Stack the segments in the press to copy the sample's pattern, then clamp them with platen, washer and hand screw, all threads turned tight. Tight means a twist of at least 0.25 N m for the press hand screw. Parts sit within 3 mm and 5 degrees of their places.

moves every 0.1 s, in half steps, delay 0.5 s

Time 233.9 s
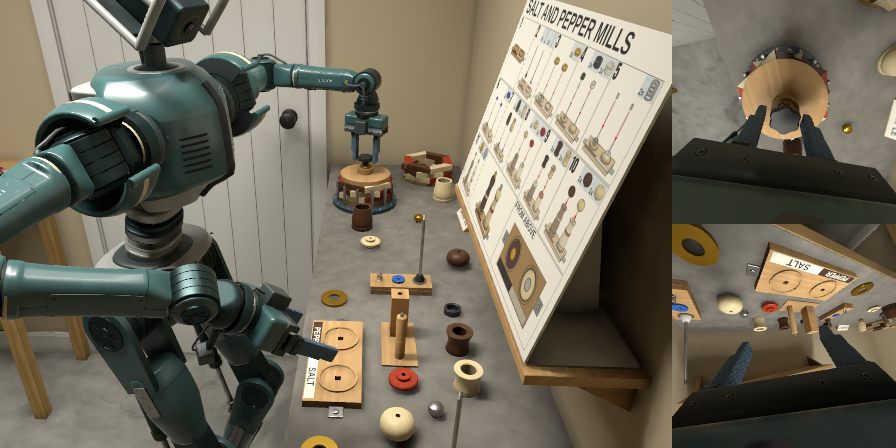C527 R491631410566563541447501585094e386573366 L519632607499600501594501466048e447577627

L500500500500464500500
L500500500500482500500
hold
hold
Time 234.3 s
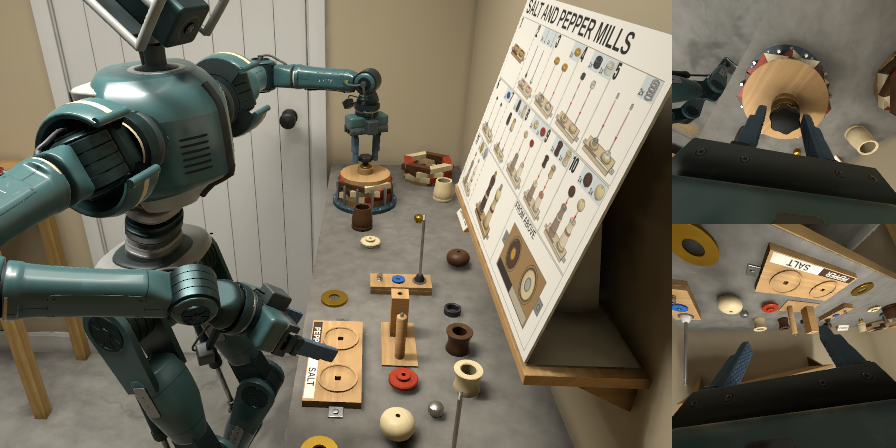C527 R491631410566563541447501585094e386573366 L519632606499600499590502544048e447577627

L500500500500500500460
L500500500500500500460
L500500500500500500460
L499500498498502501464
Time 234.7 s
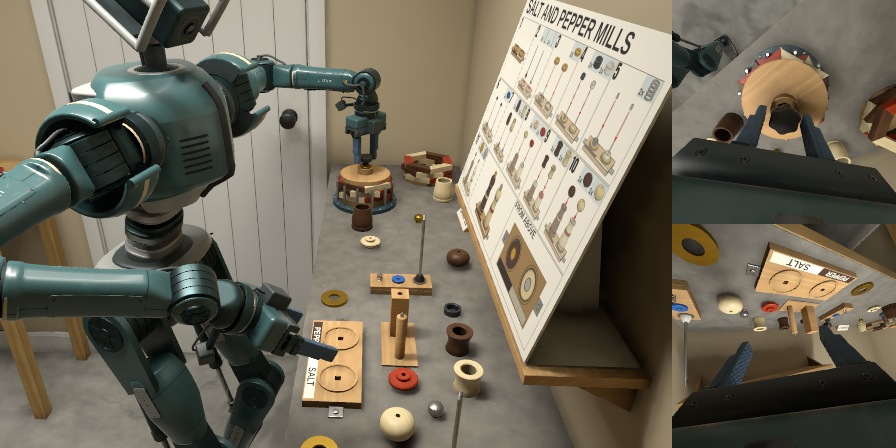C527 R491631410566563541447501585094e386573366 L519632607500600499576501565048e447578627

hold
L499500498501512502500
L499500498501526502500
L499500498501548502500e502506499
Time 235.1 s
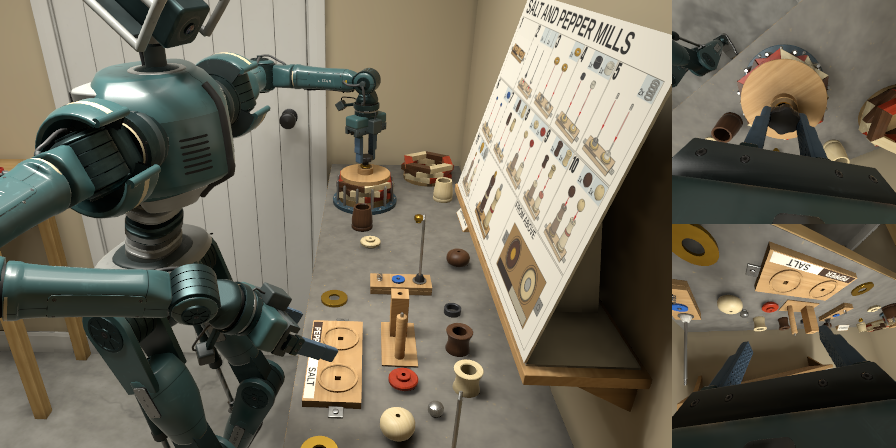C527 R491631410566563541447501585094e386573366 L519632607500600499576501565036e447578627

L497500499501570502500
L497500499501594502500
L497500499501612502500e500498500
L497500499503622501500
